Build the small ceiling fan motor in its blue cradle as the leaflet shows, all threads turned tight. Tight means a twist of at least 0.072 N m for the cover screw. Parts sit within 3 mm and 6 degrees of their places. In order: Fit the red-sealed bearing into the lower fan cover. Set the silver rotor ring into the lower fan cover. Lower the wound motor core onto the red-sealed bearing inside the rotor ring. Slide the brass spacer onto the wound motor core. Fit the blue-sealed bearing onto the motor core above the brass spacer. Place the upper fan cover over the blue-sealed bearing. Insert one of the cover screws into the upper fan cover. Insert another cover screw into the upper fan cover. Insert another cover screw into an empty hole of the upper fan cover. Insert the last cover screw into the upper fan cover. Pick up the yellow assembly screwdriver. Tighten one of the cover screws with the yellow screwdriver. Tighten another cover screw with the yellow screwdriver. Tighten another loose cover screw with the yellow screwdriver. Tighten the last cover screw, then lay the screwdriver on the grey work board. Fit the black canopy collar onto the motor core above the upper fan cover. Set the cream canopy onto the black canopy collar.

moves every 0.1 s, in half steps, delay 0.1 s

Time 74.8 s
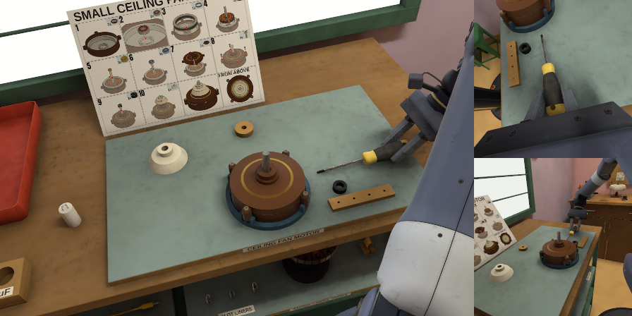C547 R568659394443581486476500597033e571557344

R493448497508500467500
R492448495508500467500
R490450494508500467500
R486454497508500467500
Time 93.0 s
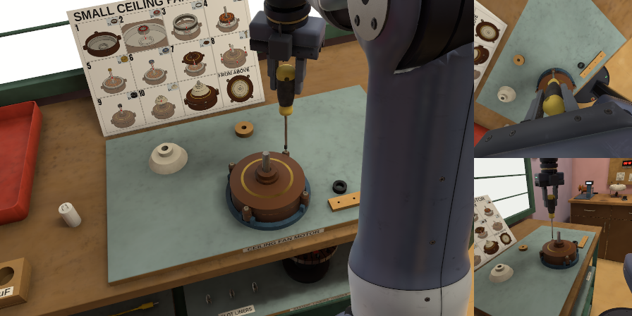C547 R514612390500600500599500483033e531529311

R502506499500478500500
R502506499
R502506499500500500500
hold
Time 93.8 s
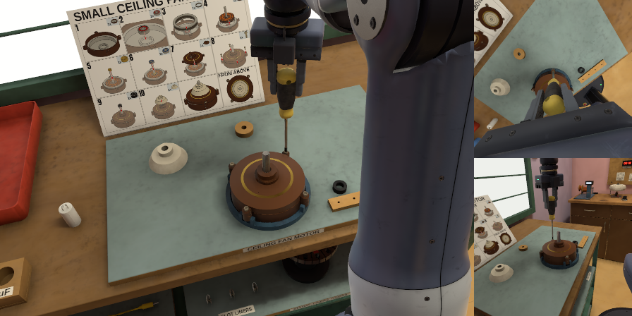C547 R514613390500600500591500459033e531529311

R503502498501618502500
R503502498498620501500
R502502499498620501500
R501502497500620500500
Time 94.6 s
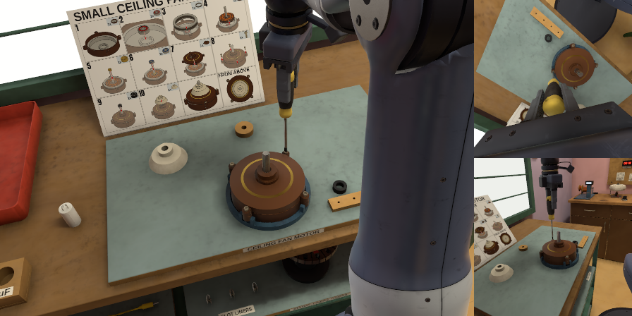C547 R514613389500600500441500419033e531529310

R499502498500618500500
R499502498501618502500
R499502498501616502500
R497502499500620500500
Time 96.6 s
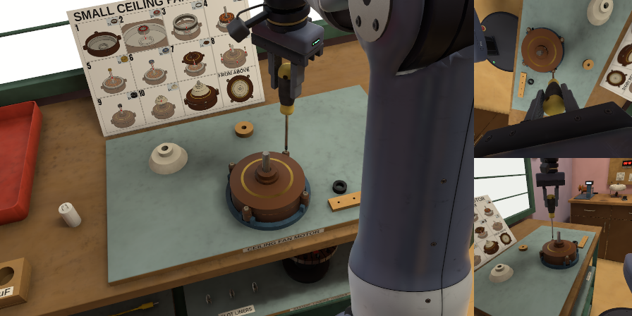C547 R513612389500600500415500553033e531529310

R503500498500382500500
R503498498500380500500
R503498501500382500500
R503498501502384499500
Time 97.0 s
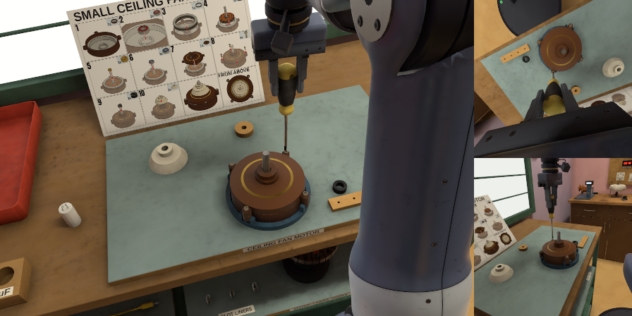C547 R514611389499600500405499467033e532529310

R503500501501384497500
R503500501501382497500
R502500503500382500500
R501498502500384500500
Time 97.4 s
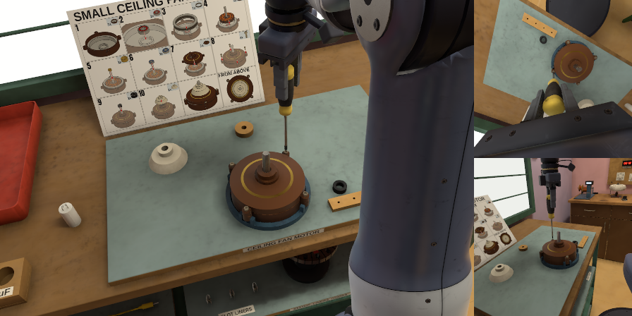C547 R514612389500600500465500406033e532529310

R501498502500382500500
R501498502500382500500
R501500502500382500500
R500500500502382499500
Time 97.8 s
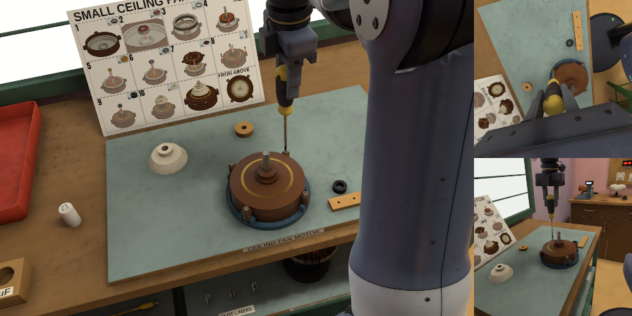C547 R514612390500600500550500413033e532529311

R498498501502382499500
R497498499502382499500
R497500499499390498500
R499502498500430500500
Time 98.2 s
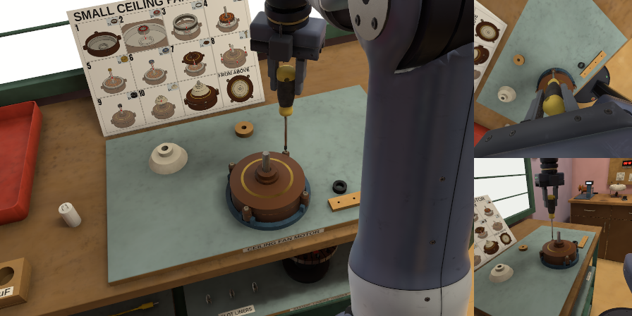C547 R514612390500600500596500473033e531529310

R500506500500476500500
R502506499500496500500
R502506499
hold
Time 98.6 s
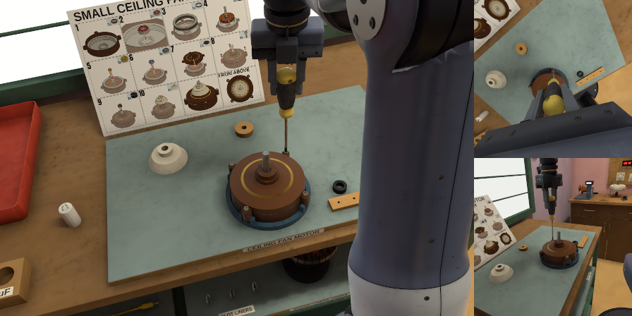C547 R514613390500600500600500493033e531529311

hold
R502502499500550500500
R502502499500598500500
R503502498501616502500
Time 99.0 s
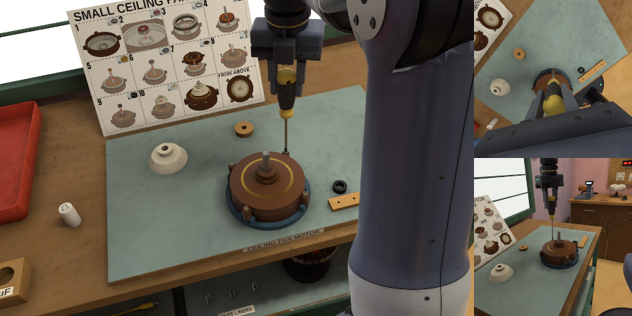C547 R514613390500600500591500459033e531529311

R503502498501618502500
R503502498501620502500
R502502499498620501500
R502502499498618501500
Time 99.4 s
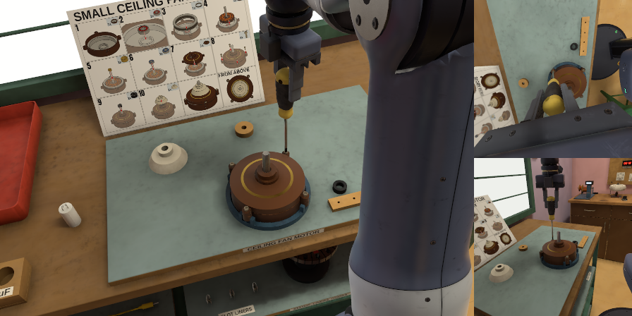C547 R514613390500600500526500403033e531529311

R501502497500618500500
R501502497501620502500
R501502497501618502500
R499502498500620500500
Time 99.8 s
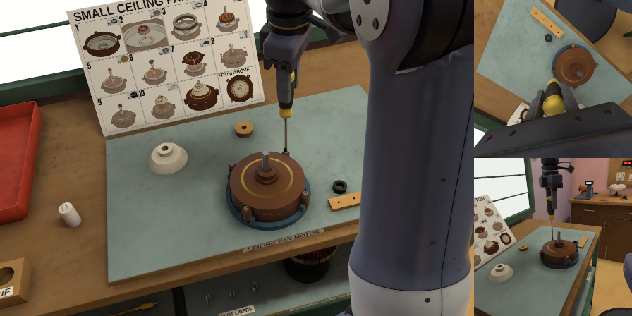C547 R514613389500600500442500418033e532529310

R499502498500620500500
R499502498501618502500
R499502498501620502500
R497502499500620500500
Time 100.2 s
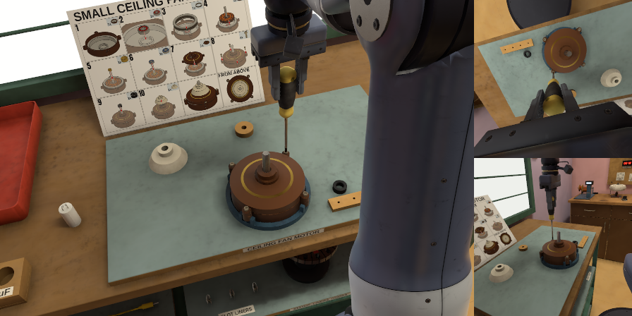C547 R514613389500600500400500493033e531529310

R498502501500620500500
R498502501501620502500
R498502501501620502500
R498502501501618502500
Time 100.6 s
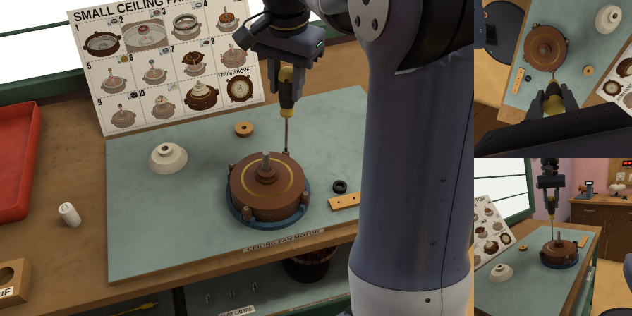C547 R513613389500600500433500574033e531529310

R499502503500618500500
R499502503500618500500
R501500502501610502500
R500494500501570502500
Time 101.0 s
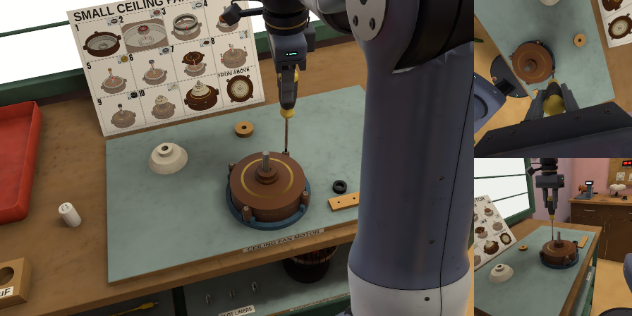C547 R513613389500600500513500599033e531529311

R500486500500516500500
R501488497500454500500
R502496496500406500500
R502498496500386500500
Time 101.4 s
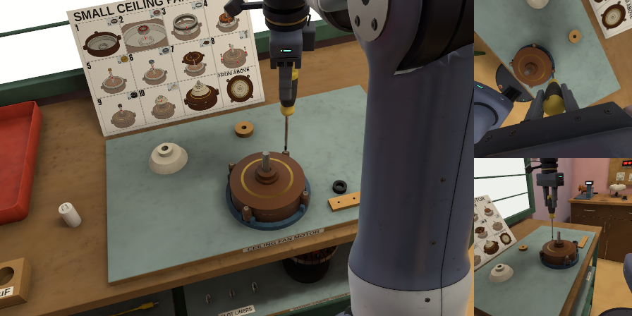C547 R513612389500600500486500599033e531529310

R501498497500386500500
R502498496500384500500
R503500498501380497500
R504500500501382497500
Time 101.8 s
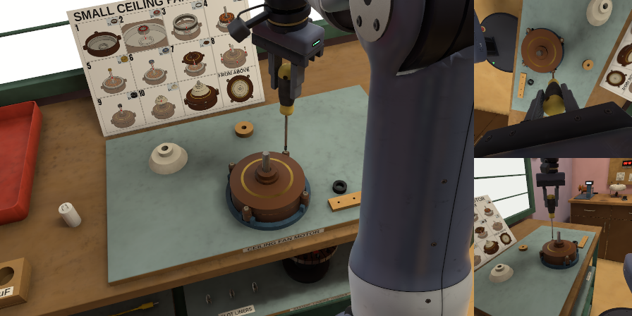C547 R513612389500600500415500553033e531529310

R502500499500382500500
R504498500500382500500
R504498500500382500500
R503498501499382498500
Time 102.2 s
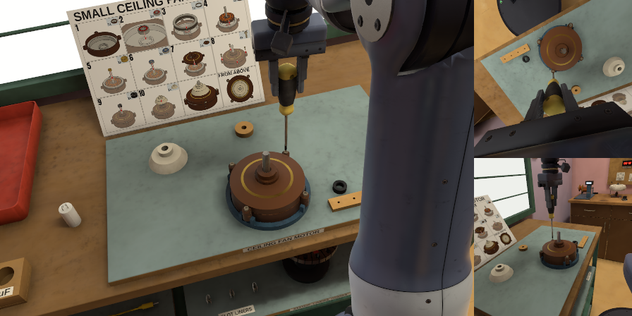C547 R514612389500600500405500468033e532529310

R503500501499380498500
R501500502500382500500
R501498502500382500500
R501498502502382499500
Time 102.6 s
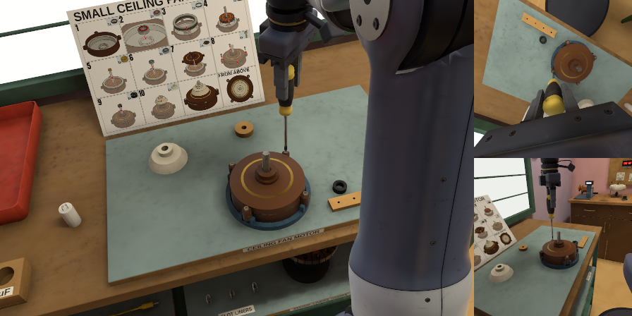C547 R514612389500600500465500407033e532529310

R501500502502380499500
R501500502500384500500
R500498500500384500500
R500498500500384500500
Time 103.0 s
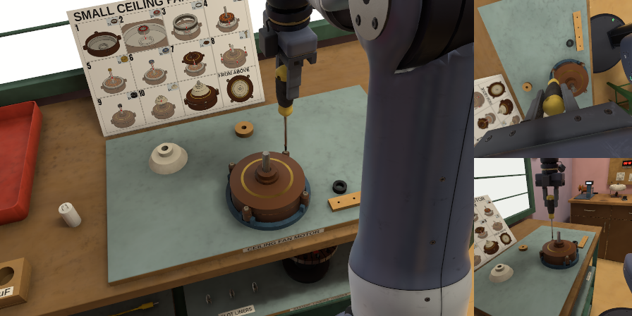C547 R514612390500600500550500414033e532529310

R498498501502382499500
R498500501502382499500
R499500498500390500500
R499502498500430500500
